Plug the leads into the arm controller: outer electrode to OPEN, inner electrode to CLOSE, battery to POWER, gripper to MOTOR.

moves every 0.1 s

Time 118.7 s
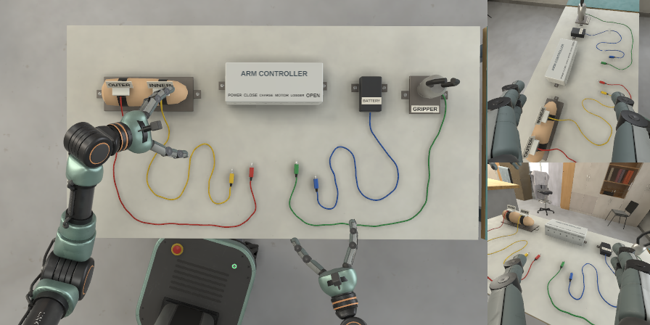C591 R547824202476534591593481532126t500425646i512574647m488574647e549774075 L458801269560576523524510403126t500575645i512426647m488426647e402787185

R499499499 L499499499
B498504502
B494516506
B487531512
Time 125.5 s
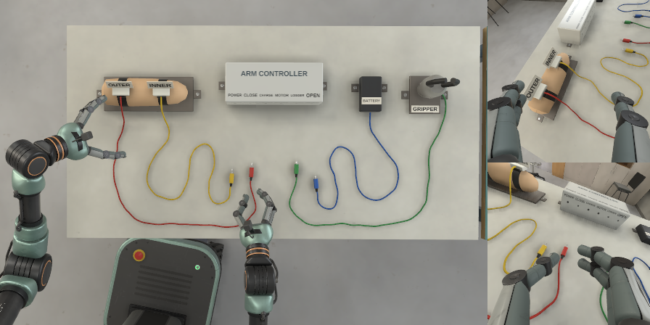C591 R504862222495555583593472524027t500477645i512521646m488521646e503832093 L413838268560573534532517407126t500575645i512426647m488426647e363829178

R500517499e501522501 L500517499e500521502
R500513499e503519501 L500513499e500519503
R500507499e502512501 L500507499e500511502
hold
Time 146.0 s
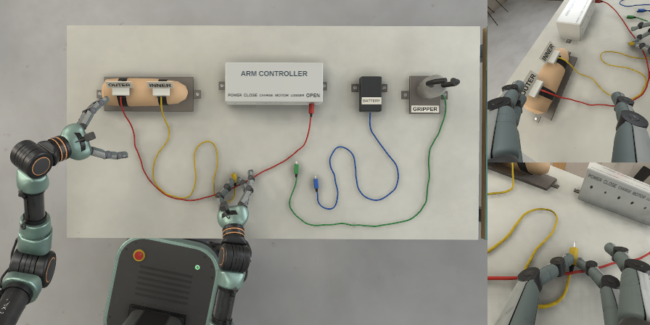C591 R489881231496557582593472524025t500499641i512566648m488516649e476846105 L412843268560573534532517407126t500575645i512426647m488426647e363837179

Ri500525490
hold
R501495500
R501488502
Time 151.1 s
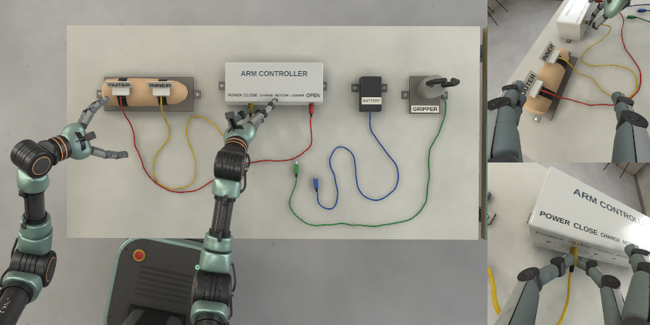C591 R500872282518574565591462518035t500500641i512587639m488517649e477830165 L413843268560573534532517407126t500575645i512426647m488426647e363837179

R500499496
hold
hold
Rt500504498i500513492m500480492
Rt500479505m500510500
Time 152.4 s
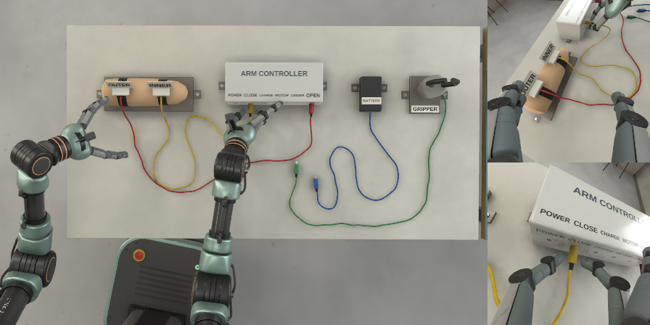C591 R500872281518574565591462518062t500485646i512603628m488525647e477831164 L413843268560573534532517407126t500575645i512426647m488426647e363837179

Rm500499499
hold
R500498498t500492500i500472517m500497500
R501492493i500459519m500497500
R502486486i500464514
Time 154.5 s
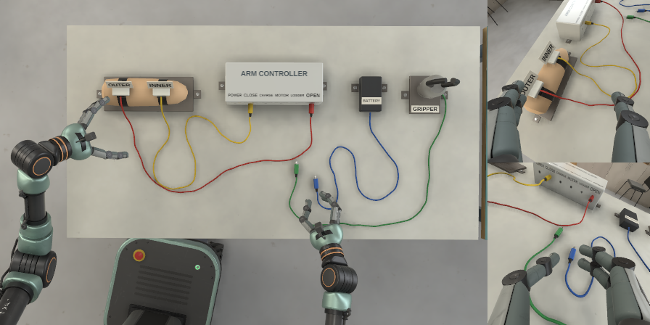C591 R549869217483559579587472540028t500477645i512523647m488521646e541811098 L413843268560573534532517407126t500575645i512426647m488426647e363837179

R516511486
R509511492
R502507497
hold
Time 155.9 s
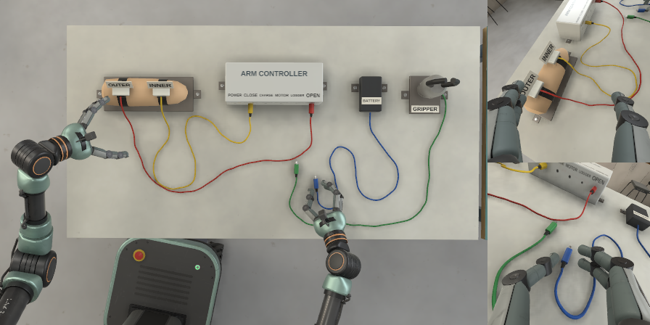C591 R551878226481559578587472542027t500477645i512522647m488521646e532824109 L413843268560573534532517407126t500575645i512426647m488426647e363837179

R498509502
R499505500
hold
hold
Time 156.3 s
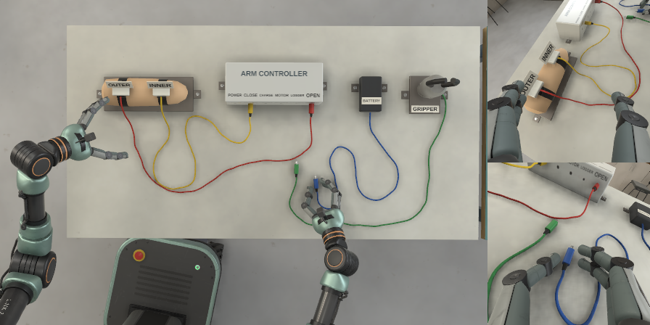C591 R550880227481559579587472542026t500479645i512522647m488521646e530826111 L413843268560573534532517407126t500575645i512426647m488426647e363837179

Rt500498501
Rt500502501i500496500m500496500
Rt500503501i500495500
R501501501t500503501i500495500m500496500
Rt500504500i500495500m500495500
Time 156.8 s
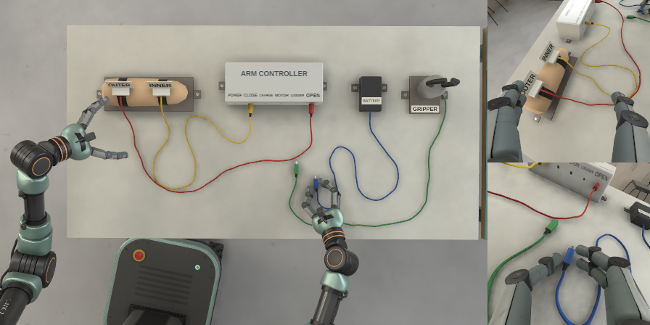C591 R550881227480559578587473542019t500481645i512518647m488518646e530826111 L413843268560573534532517407126t500575645i512426647m488426647e363837179

R501501501t500504500i500495500
Rt500504500i500495500m500495500
Rt500504500i500495500m500495500
Rt500504500i500495500m500495500
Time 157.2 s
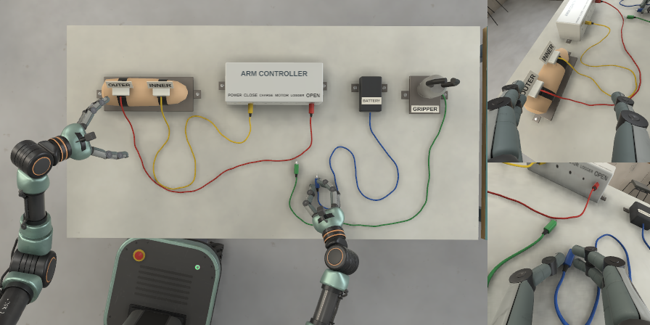C591 R551881228481559579587472542010t500486645i512512647m488514647e530826112 L413843268560573534532517407126t500575645i512426647m488426647e363837179

Rt500504500i500495500m500495500
Rt500504500i500495500m500494500
Rt500499500i500495500m500499499
Rt500512494i500492496m500489495
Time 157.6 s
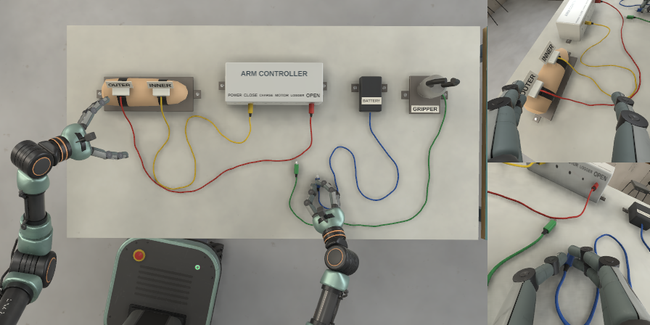C591 R551881228481559579586472542004t500488646i512506647m488513648e530826111 L413843268560573534532517407126t500575645i512426647m488426647e363837179

Rt500524486i500483490m500479489
Rt500531480i500478486m500471485
Rt500526483i500483489m500470484
Rm500469483
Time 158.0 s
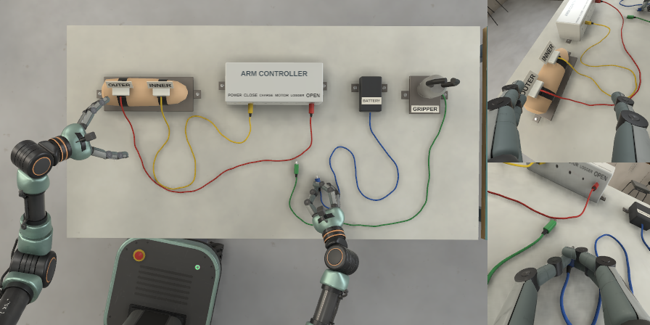C591 R551881228481559579586472542000t500495642i512498642m488513647e530826112 L413843268560573534532517407126t500575645i512426647m488426647e363837179

Rt500524485i500485491m500468483
Ri500507503
Ri500515503
Ri500519506
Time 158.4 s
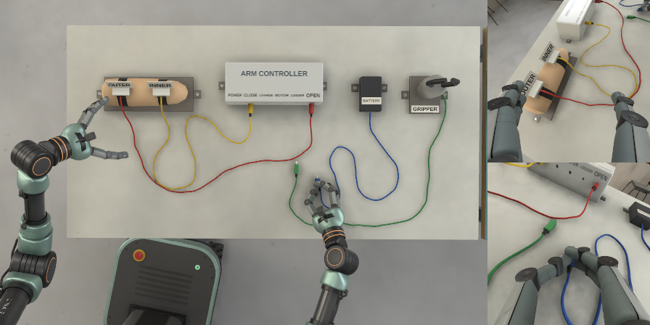C591 R551881228481559579586472542000t500497642i512504644m488514647e530826111 L413843268560573534532517407126t500575645i512426647m488426647e363837179

Rt500521486i500525507m500467482
Ri500525505
Ri500526503m500466481
Ri500526500
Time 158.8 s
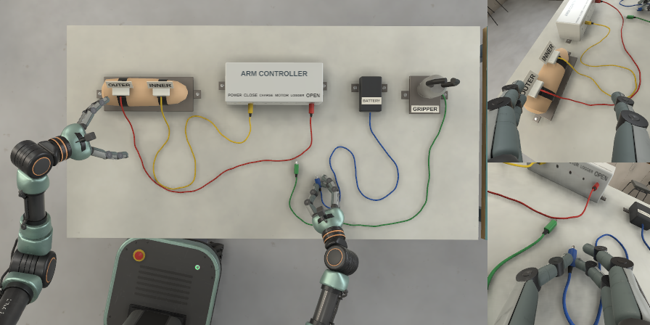C591 R550881228481559579586472542010t500497642i512534651m488515648e530826111 L413843268560573534532517407126t500575645i512426647m488426647e363837179

Rt500520487i500526498
Ri500526496
Ri500526494
Ri500526491
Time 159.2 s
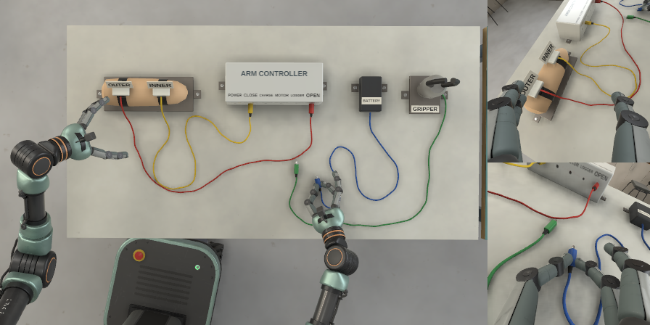C591 R550881228481559579586472542026t500497642i512566648m488515648e530826111 L413843268560573534532517407126t500575645i512426647m488426647e363837179

Ri500525489
hold
R500500499
R500495500
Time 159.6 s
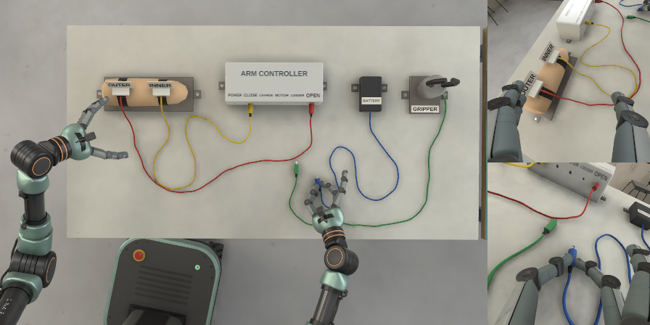C591 R550881228481559579586472542038t500497642i512590638m488515648e530826111 L413843268560573534532517407126t500575645i512426647m488426647e363837179

R499487501
R495478506
R489473512
R481470521500502499500
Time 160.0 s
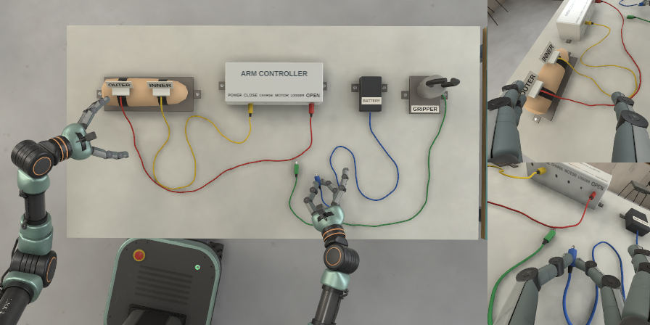C591 R549874230481559578587472542038t500497642i512590637m488515648e532825111 L413843268560573534532517407126t500575645i512426647m488426647e363837179

R473471529500504499500
R465475533499506498500
R461481532499506498500
R459485531499507497500
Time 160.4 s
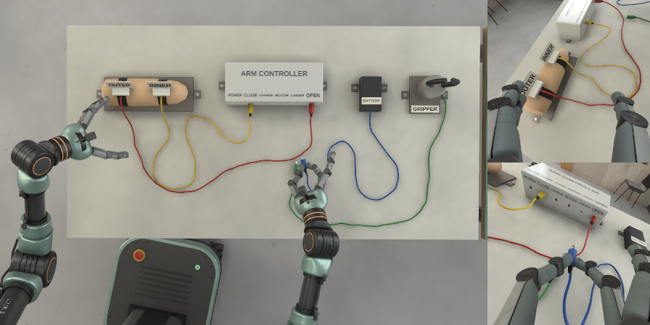C591 R536864243488560579589471536038t500497642i512590637m488515648e524831120 L413843268560573534532517407126t500575645i512426647m488426647e363837179

R457488529499508497500
R454491529499508497500
R453496528499508497500
R453501527499508497500
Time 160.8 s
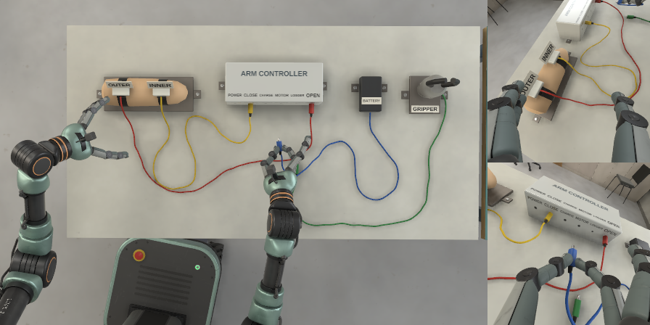C591 R518861256499562579591468526038t500497642i512590637m488515648e503840133 L413843268560573534532517407126t500575645i512426647m488426647e363837179

R454504525499507497500
R455508524499506498500
R458511523499505498500
R465514521
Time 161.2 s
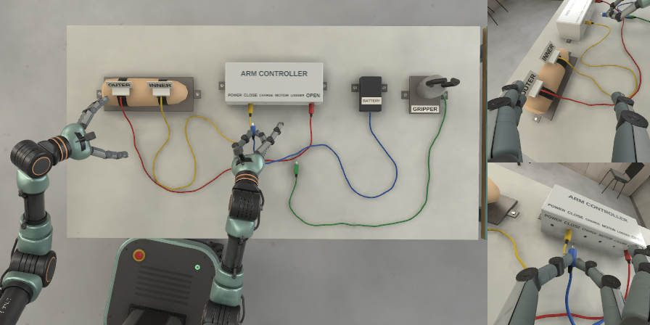C591 R501864266508563577592466519038t500497642i512590637m488515648e480842144 L412843268560573534532517407126t500575645i512426647m488426647e363837179

R471515520
R480514517
R487511515
R493508511
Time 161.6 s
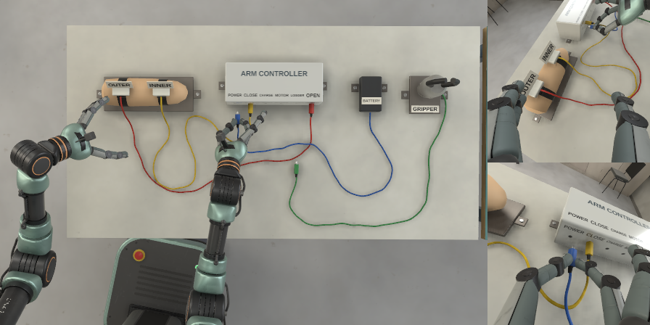C591 R491871274509563577592465518038t500497642i512590637m488515648e473839151 L413843268560573534532517407126t500575645i512426647m488426647e363837179

R497503508
R499501504
R500499502
hold
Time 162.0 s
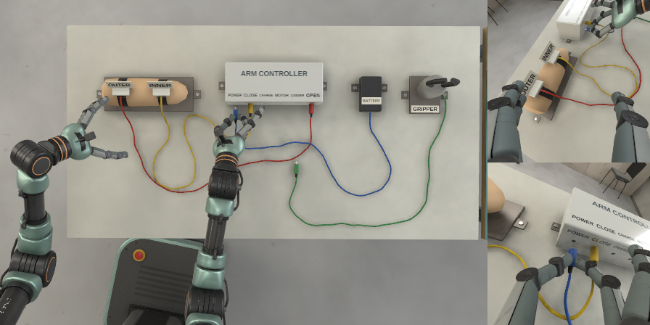C591 R490872277509563577592465518038t500497642i512590637m488515648e473838153 L413843268560573534532517407126t500575645i512426647m488426647e363837179

hold
R500499499
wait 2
R500499500501501500500
R499500502502501500500
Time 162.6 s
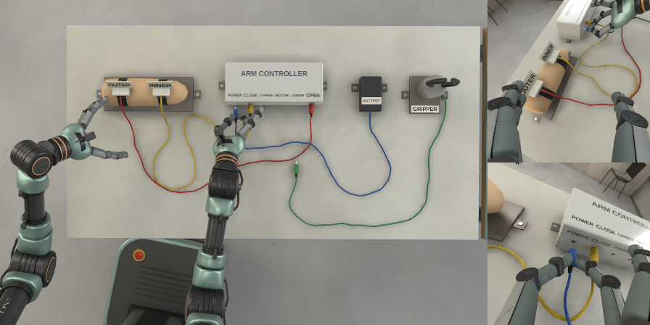C591 R490872277509562578592465517038t500497642i512590637m488515648e472838153 L413843268560573534532517407126t500575645i512426647m488426647e363837179

R499500503
R500499504
R500498505
R500498505
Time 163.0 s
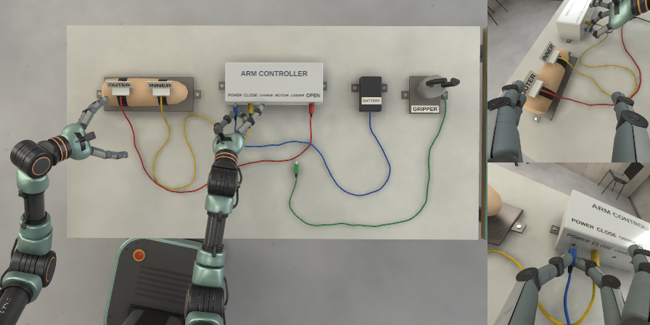C591 R490872279509562578592465517038t500497642i512590637m488515648e473837155 L412843268560573534532517407126t500575645i512426647m488426647e363837179

R500498505
R500498506
R500498507
R501498508
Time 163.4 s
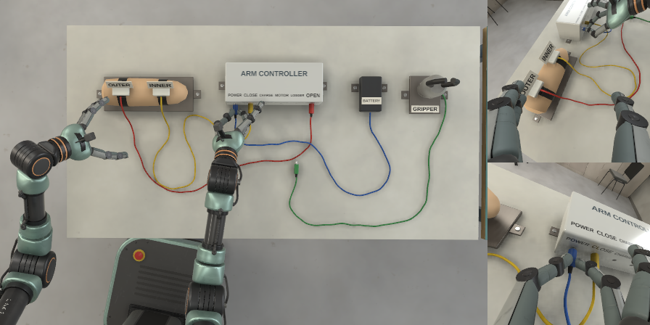C591 R490872281510562578592465517038t500497641i512590637m488515648e473836156 L412843268560573534532517407126t500575645i512426647m488426647e363837179

R501498509
R501497509
R501497509
R501497511
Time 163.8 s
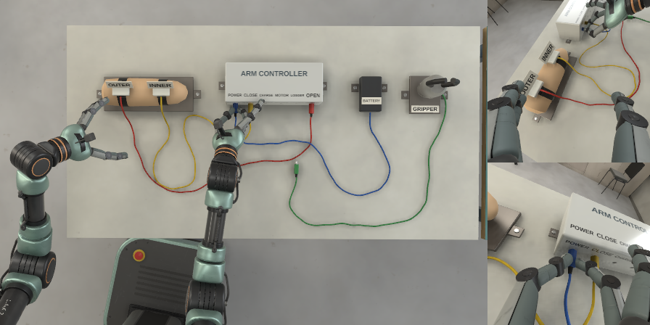C591 R490872282510563577592465517038t500497641i512590637m488515648e473835158 L412843267560573534532517407126t500575645i512426647m488426647e363837179

R500500501500500500500
R501500500501500500500
hold
hold
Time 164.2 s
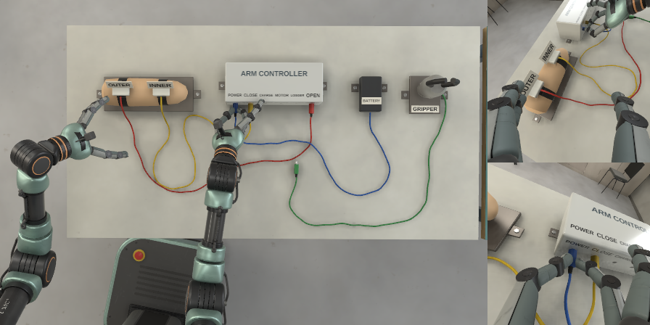C591 R490872282510562578592465516038t500498641i512590637m488515648e473835158 L412843268560573534532517407126t500575645i512426647m488426647e363837179

hold
hold
R501499499501499500500
R501500497
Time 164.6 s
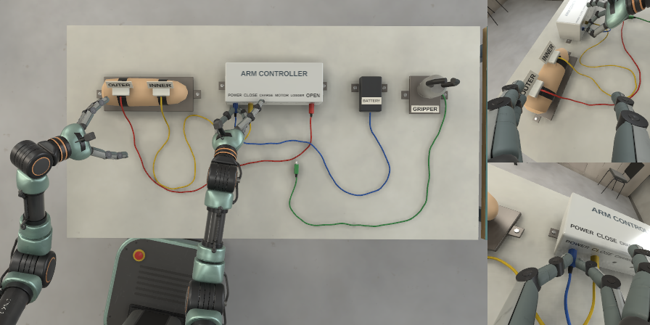C591 R490872282510562578592465517038t500497641i512590637m488515648e473835157 L412843268560573534532517407126t500575645i512426647m488426647e363837179

R500500497501500500500
hold
hold
Rt500502498i500511492m500487494
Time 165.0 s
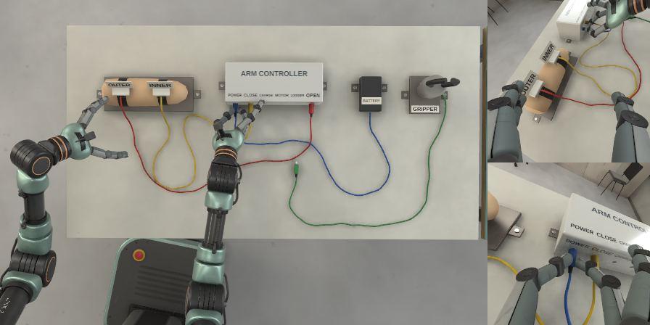C591 R490872282510561578592465516039t500497641i512591637m488515648e473836156 L412843268560573534532517407126t500575645i512426647m488426647e363837179

Rt500484503m500514500
Rt500480503i500510493m500513499
Rt500479502i500505496m500514499
Rt500494501m500506499
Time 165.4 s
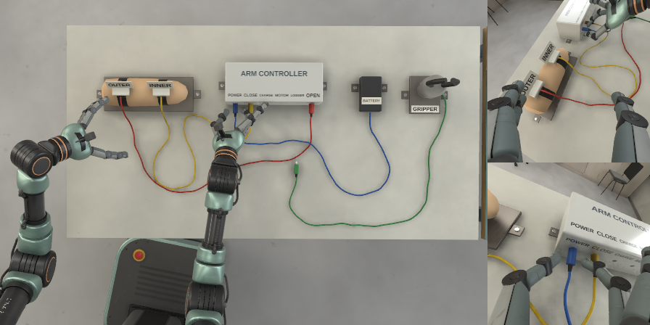C591 R490872281510561578592465516071t500477644i512603629m488528647e473836156 L413843268560573534532517407126t500575645i512426647m488426647e363837179

Rt500505501i500501499m500499500
Rt500509501
Rm500497500
Rm500498500
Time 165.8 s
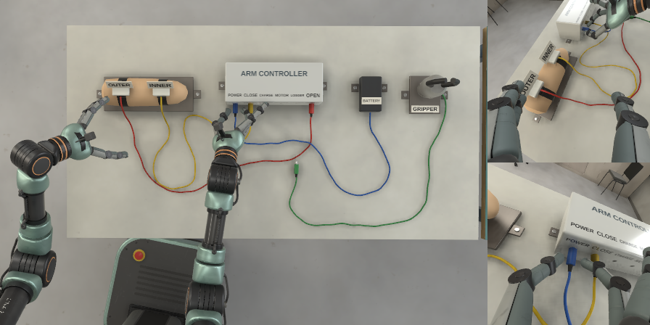C591 R490872281510561578592465516062t500485645i512604628m488525647e473836156 L413843268560573534532517407126t500575645i512426647m488426647e363837179

hold
hold
R501492493t500492500i500462519m500496500
R502486485i500458519
R508481474i500466513
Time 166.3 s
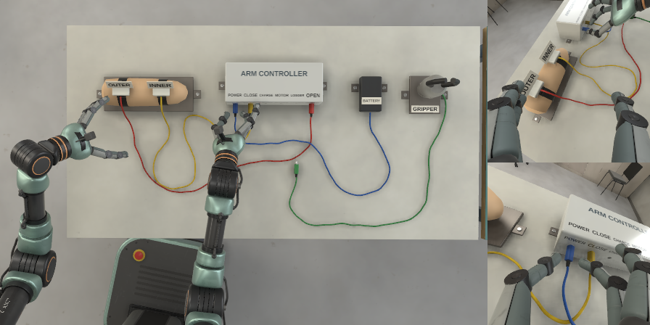C591 R490869277509561578592465516050t500479645i512570645m488522647e472837154 L413843268560573534532517407126t500575645i512426647m488426647e363837179

R515481465501499500500i500481503m500499500
R524484459501498501500i500486501
R529489456501497502500i500488500
R534494456502497502500i500488500
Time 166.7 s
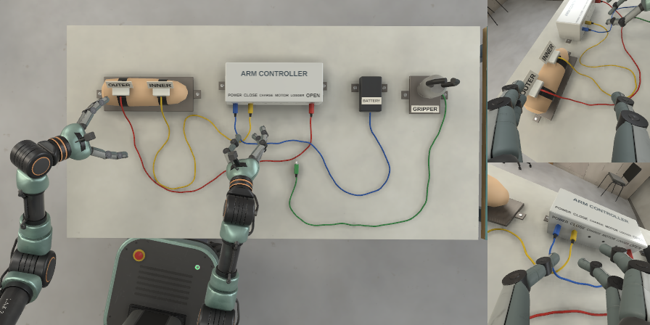C591 R500863261506560579592466519042t500477645i512552647m488521647e479843140 L412843268560573534532517407126t500575645i512426647m488426647e363837179

R536498457503497502500i500488500
R538500457503496503500i500488500
R539501457502496503500i500488500
R539503460502496503500i500488500
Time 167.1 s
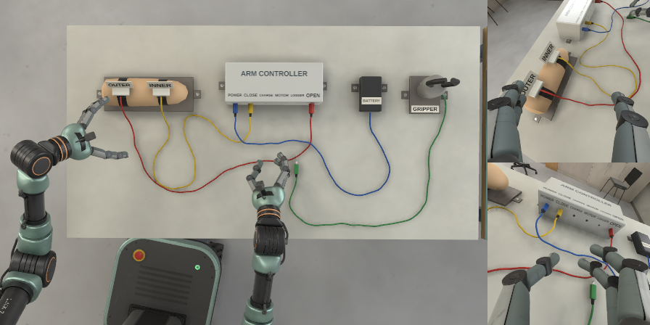C591 R516863243500558582592469522035t500477645i512538647m488521647e502843120 L413843268560573534532517407126t500575645i512426647m488426647e363837179

R538506461502497503500i500488500
R538509463502497502500i500488500
R534510468502497501500i500496500
R530512475502498501500t500507498i500497499m500495498
